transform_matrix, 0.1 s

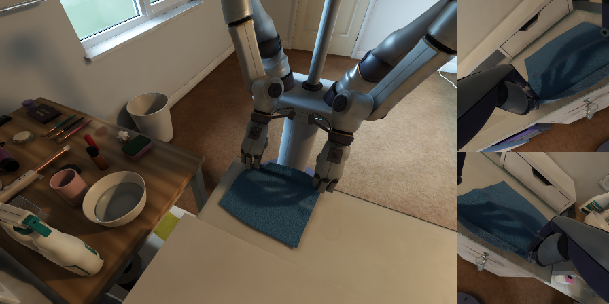R 467 -17 772, -9 0 -100, 99 7 -9, 0, tips 15 45 137, 23 60 137, 6 61 140, -12 53 134. L 450 183 775, -8 -1 -100, -99 -14 8, 0, tips 14 -44 137, 23 -54 138, 5 -58 140, -12 -53 134. Camera 924 191 1358, -56 -40 -73, -54 84 -5
right matrix: -0.074 0.993 -0.087 0.467 0.997 0.074 -0.002 -0.017 0.005 -0.087 -0.996 0.772; gripper: 0.000; thumb: 0.015 0.045 0.137; index: 0.023 0.060 0.137; middle: 0.006 0.061 0.140; ring: -0.012 0.053 0.134
left matrix: 0.140 -0.987 -0.077 0.450 -0.990 -0.140 -0.009 0.183 -0.002 0.078 -0.997 0.775; gripper: 0.000; thumb: 0.014 -0.044 0.137; index: 0.023 -0.054 0.138; middle: 0.005 -0.058 0.140; ring: -0.012 -0.053 0.134

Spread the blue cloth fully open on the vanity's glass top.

right matrix: -0.072 0.985 -0.155 0.448 0.997 0.071 -0.012 -0.018 -0.001 -0.156 -0.988 0.770; thumb: 0.020 0.078 0.122; index: 0.022 0.044 0.130; middle: 0.005 0.047 0.132; ring: -0.011 0.053 0.134
left matrix: 0.142 -0.980 -0.140 0.431 -0.990 -0.141 -0.018 0.182 -0.003 0.141 -0.990 0.772; thumb: 0.020 -0.076 0.122; index: 0.021 -0.035 0.129; middle: 0.005 -0.043 0.132; ring: -0.011 -0.053 0.134
